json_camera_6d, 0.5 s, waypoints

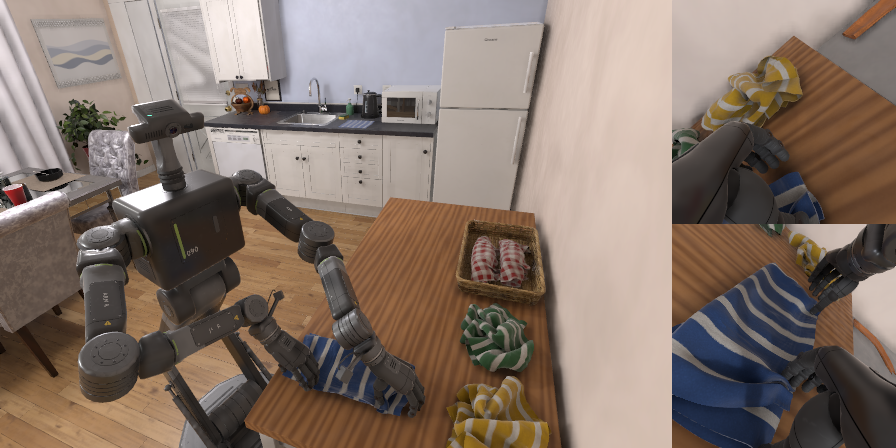R -98 390 959, 5 88 48, 92 14 -36, 73, tips 15 3 125, 21 91 125, 4 91 125, -13 92 121, -27 93 108. L 142 426 860, 8 88 47, -92 -12 38, 58, tips 15 -10 124, 21 -83 125, 4 -83 126, -12 -84 122, -28 -85 109. Base. Camera 1674, -6 -88 -48
{"right": {"position": [-0.098, 0.390, 0.959], "rotation": [0.384, -0.461, 0.800, 0.922, 0.144, -0.360], "gripper": 0.073, "thumb": [0.015, 0.003, 0.125], "index": [0.021, 0.091, 0.125], "middle": [0.004, 0.091, 0.125], "ring": [-0.013, 0.092, 0.121], "little": [-0.027, 0.093, 0.108]}, "left": {"position": [0.142, 0.426, 0.860], "rotation": [-0.393, 0.462, -0.795, -0.916, -0.124, 0.381], "gripper": 0.058, "thumb": [0.015, -0.010, 0.124], "index": [0.021, -0.083, 0.125], "middle": [0.004, -0.083, 0.126], "ring": [-0.012, -0.084, 0.122], "little": [-0.028, -0.085, 0.109]}, "base": [0.000, 0.000, 0.000]}

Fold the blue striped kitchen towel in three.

{"right": {"position": [-0.104, 0.389, 0.961], "rotation": [0.384, -0.460, 0.801, 0.922, 0.145, -0.359], "gripper": 0.073, "thumb": [0.015, 0.002, 0.124], "index": [0.022, 0.090, 0.125], "middle": [0.004, 0.091, 0.125], "ring": [-0.013, 0.092, 0.121], "little": [-0.027, 0.093, 0.108]}, "left": {"position": [0.146, 0.427, 0.858], "rotation": [-0.393, 0.461, -0.795, -0.916, -0.124, 0.381], "gripper": 0.058, "thumb": [0.015, -0.010, 0.124], "index": [0.021, -0.083, 0.125], "middle": [0.004, -0.083, 0.126], "ring": [-0.012, -0.084, 0.122], "little": [-0.028, -0.085, 0.109]}, "base": [0.000, 0.000, 0.000]}
